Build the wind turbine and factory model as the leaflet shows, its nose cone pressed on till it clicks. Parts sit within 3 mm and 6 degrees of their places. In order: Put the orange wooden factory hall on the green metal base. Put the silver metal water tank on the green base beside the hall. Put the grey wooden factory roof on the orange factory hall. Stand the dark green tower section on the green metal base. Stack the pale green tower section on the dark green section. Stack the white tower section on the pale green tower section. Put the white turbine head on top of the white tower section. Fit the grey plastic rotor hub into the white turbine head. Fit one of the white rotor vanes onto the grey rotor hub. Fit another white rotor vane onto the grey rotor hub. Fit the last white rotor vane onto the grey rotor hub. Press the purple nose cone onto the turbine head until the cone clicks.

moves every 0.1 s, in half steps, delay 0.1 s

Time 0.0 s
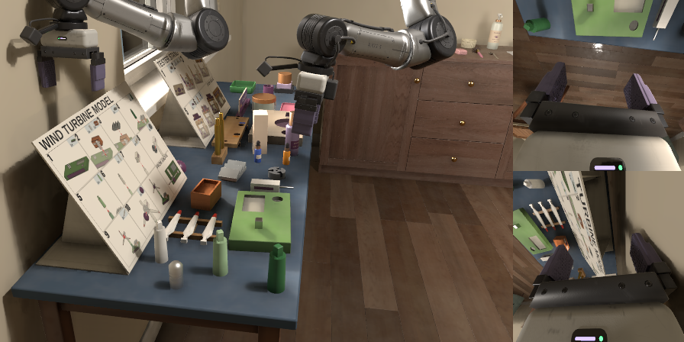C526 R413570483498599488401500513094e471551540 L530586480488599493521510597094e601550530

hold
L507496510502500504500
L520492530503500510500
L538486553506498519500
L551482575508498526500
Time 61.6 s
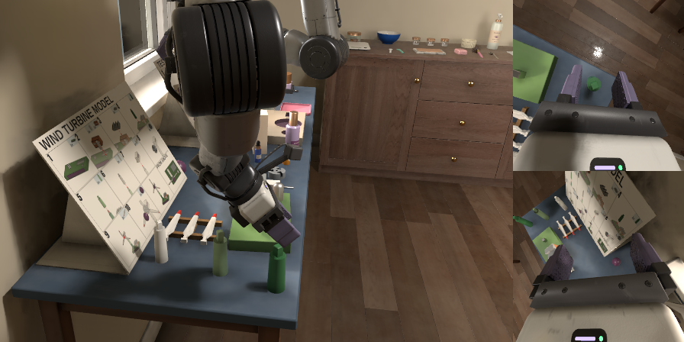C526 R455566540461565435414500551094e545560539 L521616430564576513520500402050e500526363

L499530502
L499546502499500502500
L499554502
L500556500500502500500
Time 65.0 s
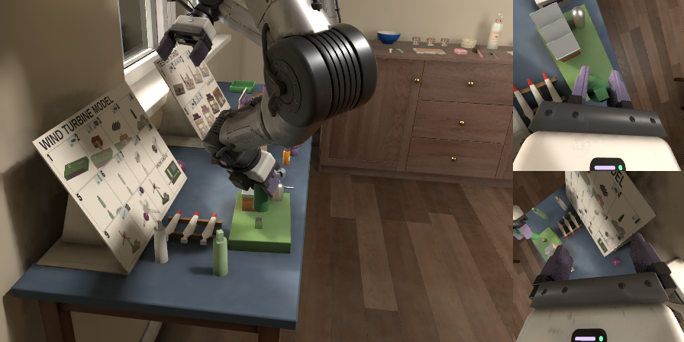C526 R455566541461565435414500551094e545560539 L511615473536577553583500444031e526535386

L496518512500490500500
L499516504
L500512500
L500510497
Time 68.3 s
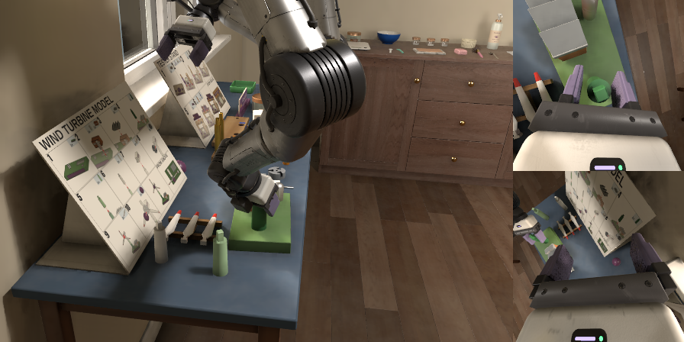C526 R455566540461565435414500551094e545560539 L510628474533577555586500449047e523540391

L473452452500502500500
L465448436500504500500
L456456422500506500500
L451468411500506500500
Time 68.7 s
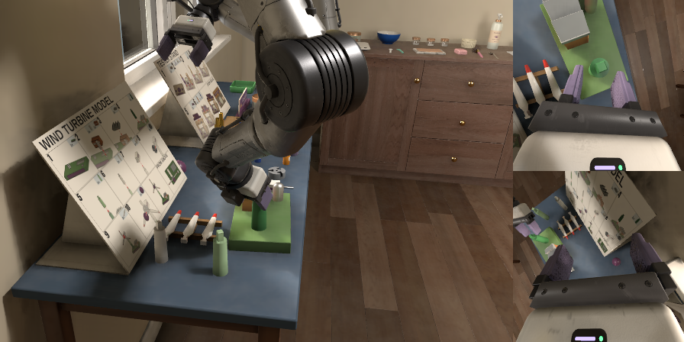C526 R455566540461565435414500551094e545560539 L504618464534577554585500447047e519533379

L450478410500506500500
L453484415500506500500
L464500438
L477514460500504500500
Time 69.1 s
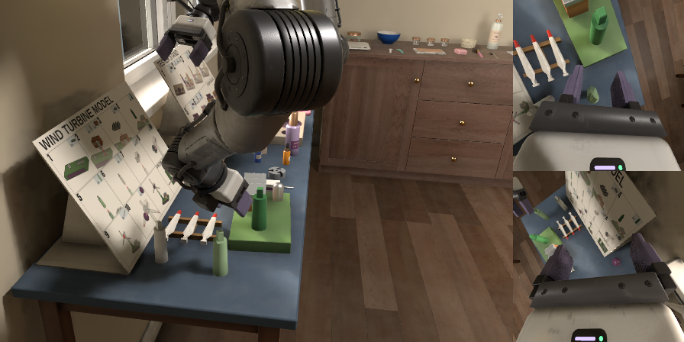C526 R455566540461565435414500551094e545560539 L494614446536577553582500443047e508526366

L490516483
hold
hold
hold
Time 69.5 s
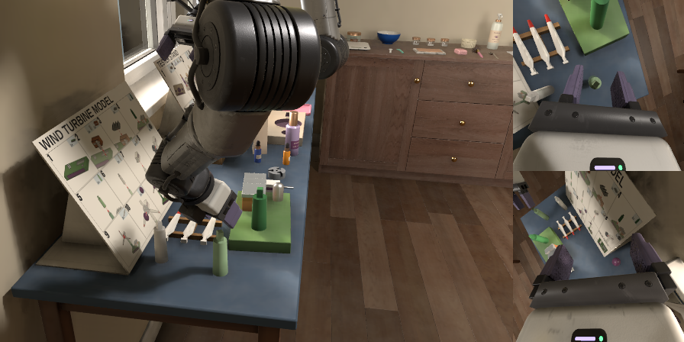C526 R455566540461565435414500551094e545560539 L492616442537577552582500442047e506527365

hold
L502514501
L502530501
L502544501
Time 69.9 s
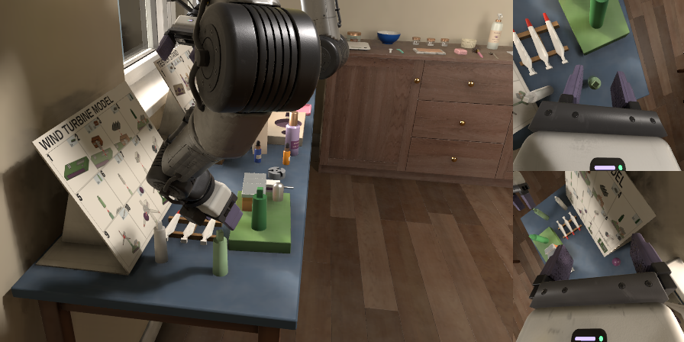C526 R455566540461565435414500551094e545560539 L493619442537577552582500442047e506528367

L500552500
L500556500
L500556500
L500546500
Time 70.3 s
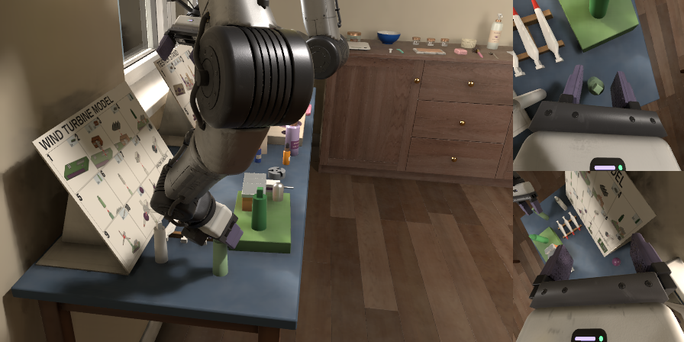C526 R455566540461565435414500551094e545560539 L493631443537577552582500442047e505534372

L500534500
L500518500
hold
hold
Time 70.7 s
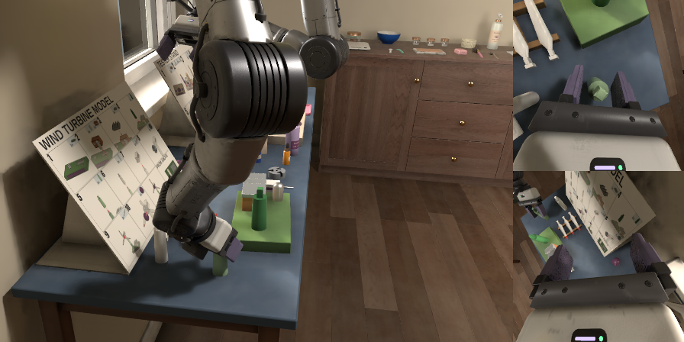C526 R455566540461565435414500551094e545560539 L493635443537577552582500442047e504537374

L500500500501500498470
hold
hold
hold
hold
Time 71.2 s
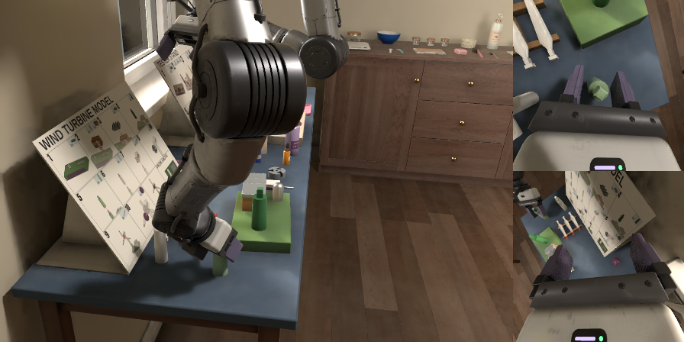C526 R455566540461565435414500551094e545560539 L493635443537576553582500442037e504537374

hold
hold
hold
L500496500500500500490
L500480500
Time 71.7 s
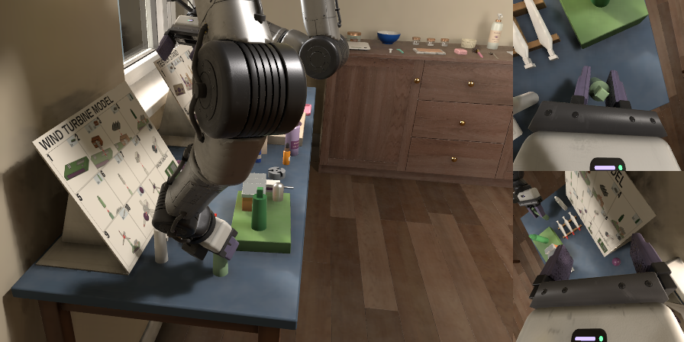C526 R455566540461565435414500551094e545560539 L493635443537576553582500442026e504537374

L502458504500502500500
L510434520500512500500
L520420537500522500500
L528416556500528500500
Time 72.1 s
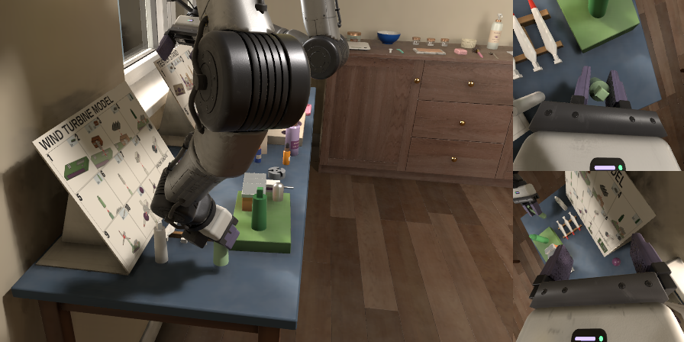C526 R455566540461565435414500551094e545560539 L494625445540577550578500438026e505533370

L531418563500530500500
L533418567500532500500
L531420566500530500500
L531426563501528498500
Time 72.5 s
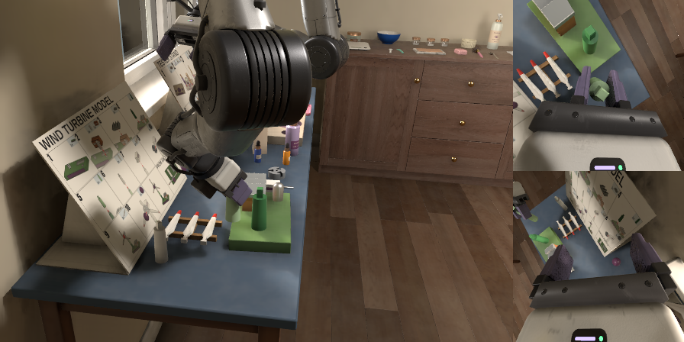C526 R455566540461565435414500551094e545560539 L500608458549577540563500422026e505535373

L527436558501526498500
L521462543501520498500
L514488528500514500500
L508506513
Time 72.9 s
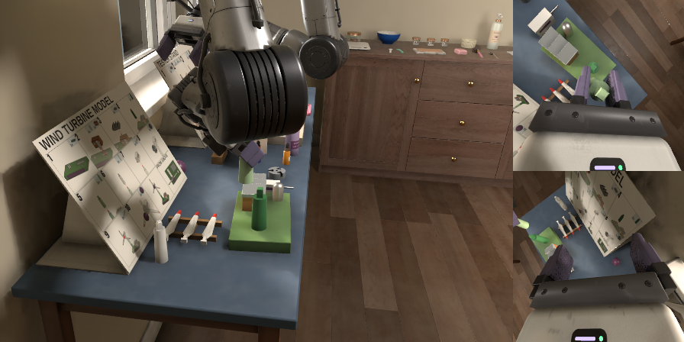C526 R455566540461565435414500551094e545560539 L505597468556577532549500413026e505541380

L504512505
L500514500
L500512500
L499508502
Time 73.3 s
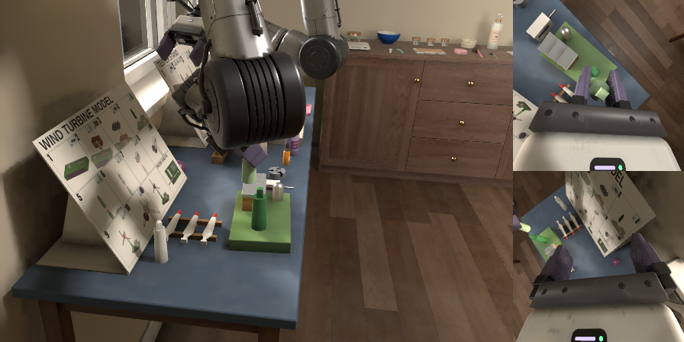C526 R455566540461565435414500551094e545560539 L506599470556577531548500412026e505542381

L500504500
L500502500
hold
hold
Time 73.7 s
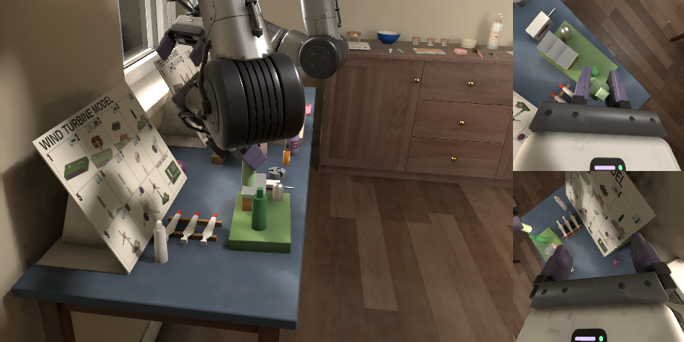C526 R455566540461565435414500551094e545560539 L506600470556577531548500412026e505542381

hold
L512502507
L525506514498502499500
L530510517
L523512512
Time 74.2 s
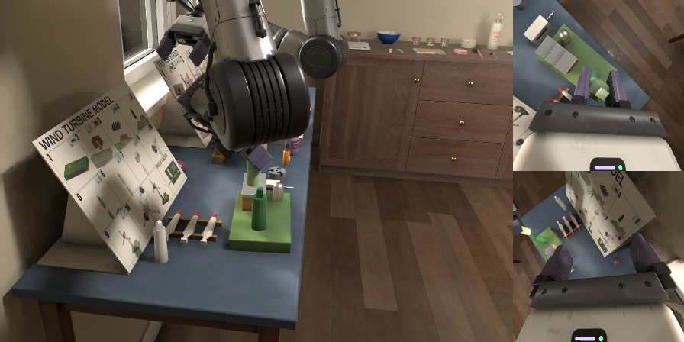C526 R455566540461565435414500551094e545560539 L510602472557577530547499412026e507543383

L515510506
L506508502
L500508500
L498508499
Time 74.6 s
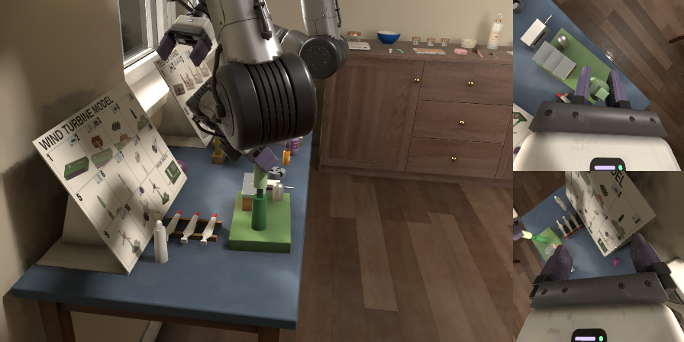C526 R455566540461565435414500551094e545560539 L512604473557577530547499412026e509543385

L500508500
L500508500
L500510500
L500512500
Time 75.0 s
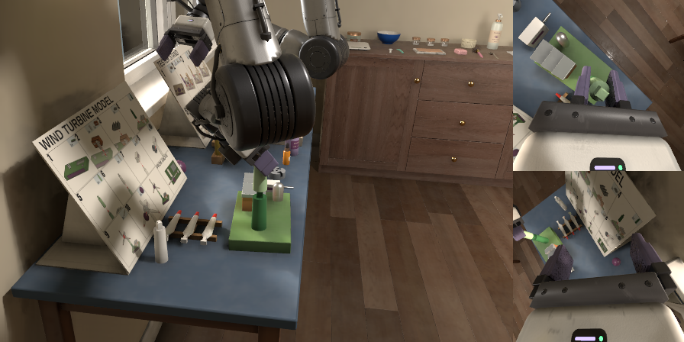C526 R455566540461565435414500551094e545560539 L512605473557577530547499412026e508543385

L500514500
L500514500
L500514500
L500514500
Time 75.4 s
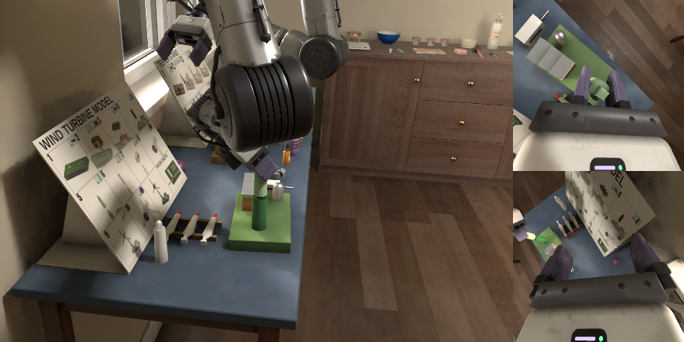C526 R455566540461565435414500551094e545560539 L512608473557577530547499412026e508544386

L500510500
hold
hold
L500500500500500500516
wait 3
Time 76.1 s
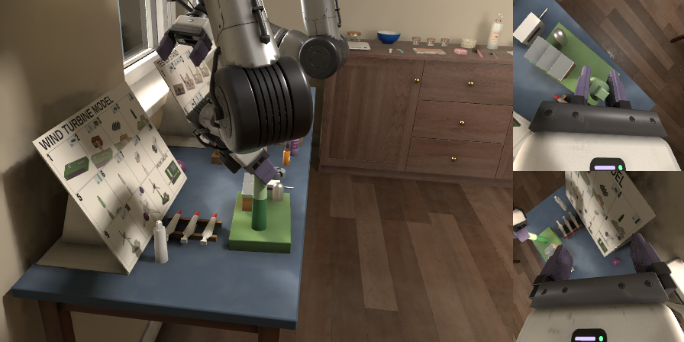C526 R455566540461565435414500551094e545560539 L512609473557576530547499412026e508544386

hold
hold
hold
hold
L488482493
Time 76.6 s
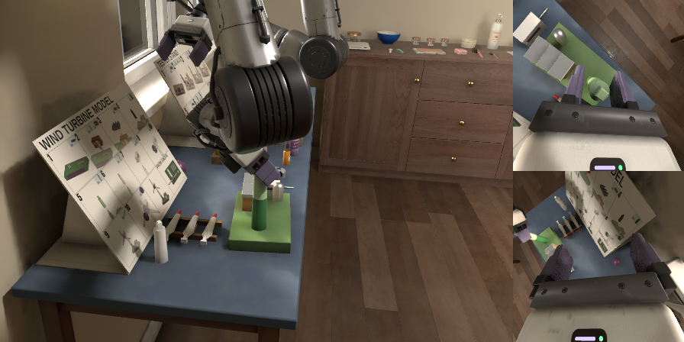C526 R455566540461565435414500551094e545560539 L512609473557577530547499412042e508544386

L472466487500498500500
L452460477500492500500
L437466471500484500500
L421488466500474500500
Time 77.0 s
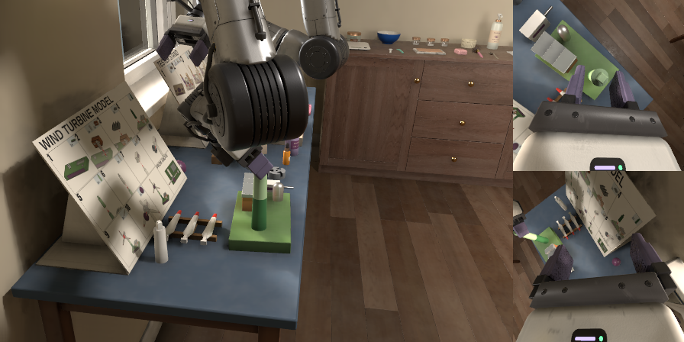C526 R455566540461565435414500551094e545560539 L505603469556577532551499414042e505542380

L413512463500466500500
L410528463500462500500
L409530462500462500500
L406530462502462501500
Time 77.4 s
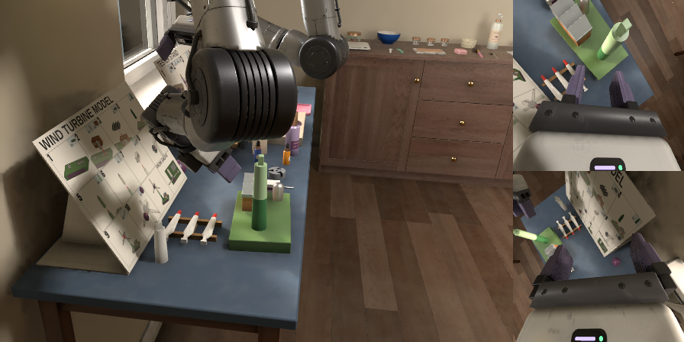C526 R455566540461565435414500551094e545560539 L487605462547576544570499428042e501538375

L406530462502462501500
L409532462500462500500
L416534465499464502500
L439536475499472502500
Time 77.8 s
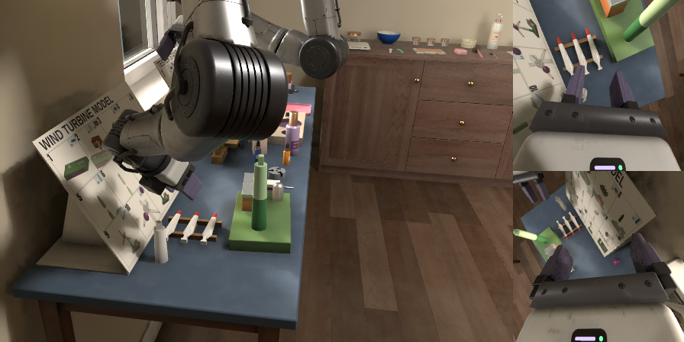C526 R455566540461565435414500551094e545560539 L468612454533576556586499450042e498538373

L466534485500480500500
L486522495
hold
hold
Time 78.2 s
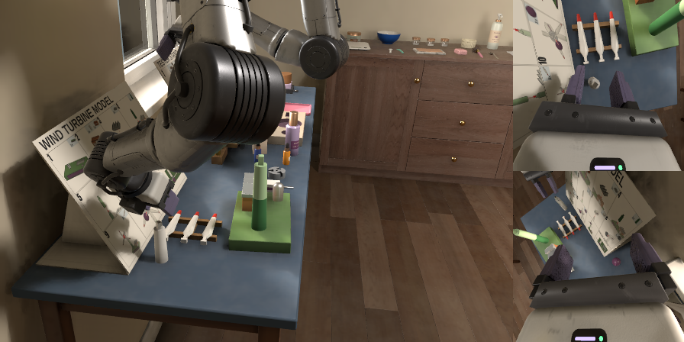C526 R455566540461565435414500551094e545560539 L461618451526576559592499461042e498539375

hold
hold
hold
L500514500
L499528502
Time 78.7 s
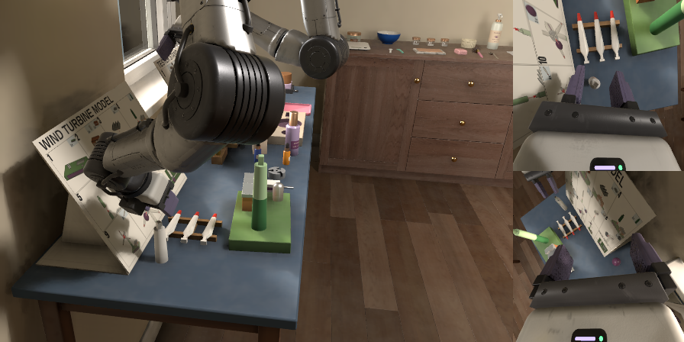C526 R455566540461565435414500551094e545560539 L461618451526576559592499460042e498539375

L500542503500498500500
L502550501
L501554498
L498552499
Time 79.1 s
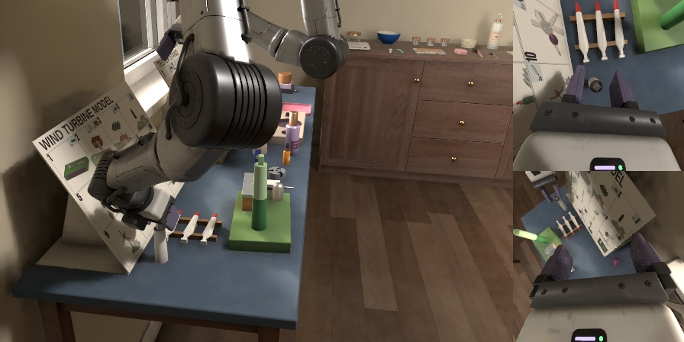C526 R455566540461565435414500551094e545560539 L461628451525576559592499461042e497543380

L500542500499500502500
L500532500
L500518500
hold
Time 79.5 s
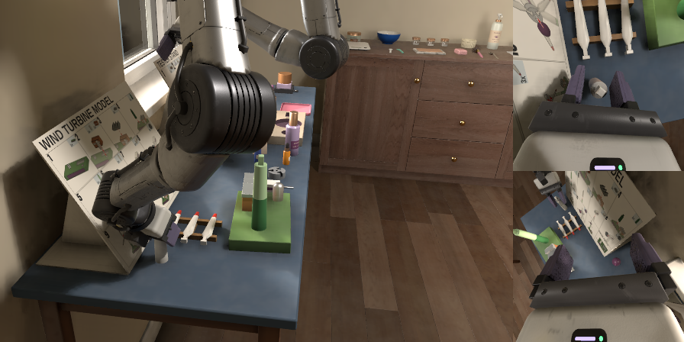C526 R455566540461565435414500551094e545560539 L461635451525577559592500461042e496546383

hold
hold
L500500500500500500470
hold
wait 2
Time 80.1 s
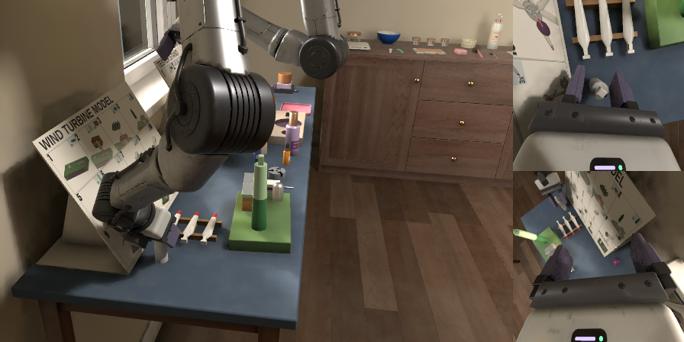C526 R455566540461565435414500551094e545560539 L461635451525577559592500461034e496546383

hold
hold
hold
hold
L503488500
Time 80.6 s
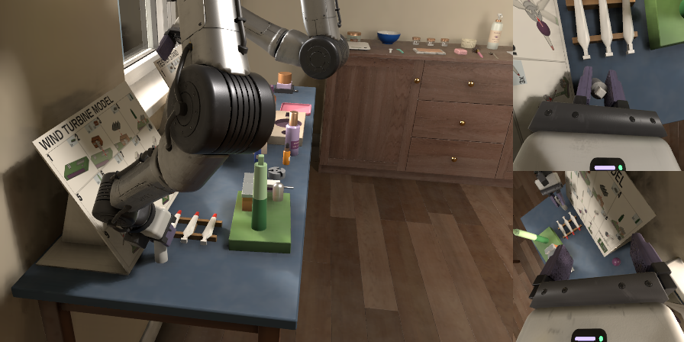C526 R455566540461565435414500551094e545560539 L461635451525577559592500461022e496546383

L503466500500502500500
L514444505500508500500
L532424517500518500500
L554416528500526500500
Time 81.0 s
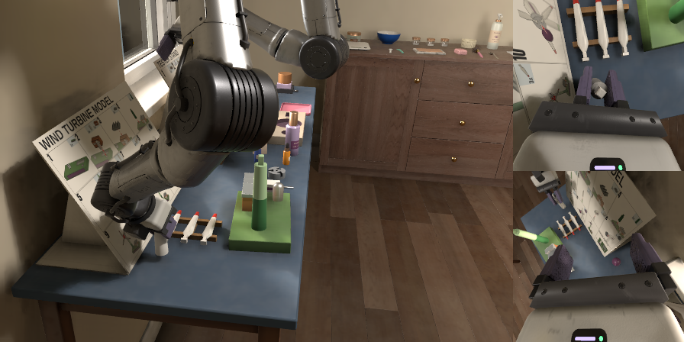C526 R455566540461565435414500551094e545560539 L463627452527577558591500458022e498542378

L565416533501530498500
L570418537501530498500
L571418538501530498500
L571418538500530500500
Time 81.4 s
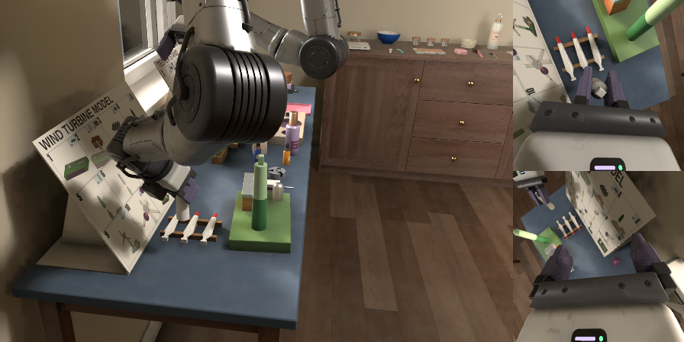C526 R455566540461565435414500551094e545560539 L476609459538577551580500440022e500538374

L570418537500530500500
L570418537501530498500
L571418535501530498500
L568420536501528498500
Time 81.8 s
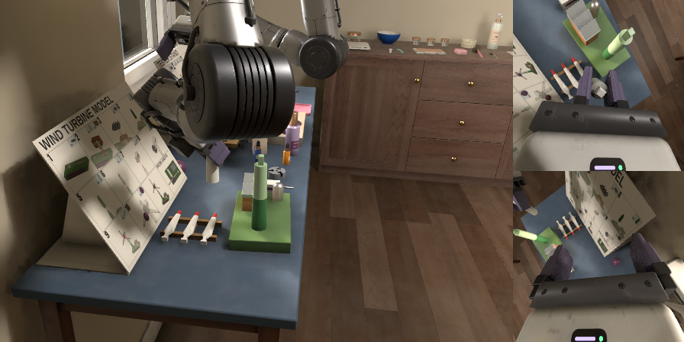C526 R455566540461565435414500551094e545560539 L491592467549577542565500424022e502538375

L565424533500528500500
L556444529500524500500
L542472521501518498500
L525498514501510498500
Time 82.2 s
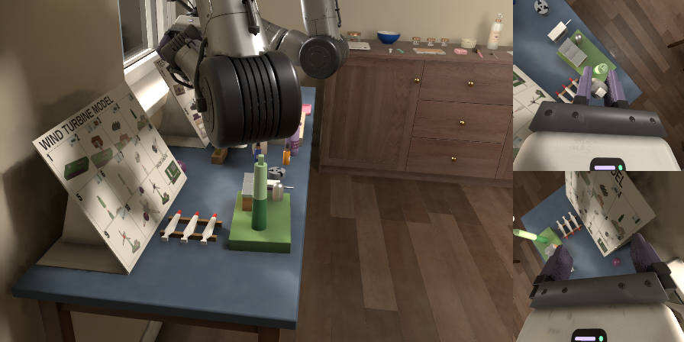C526 R455566540461565435414500551094e545560539 L504579473555577532550500414022e505542381

L511510506
L502514501
L498512499
L498510499
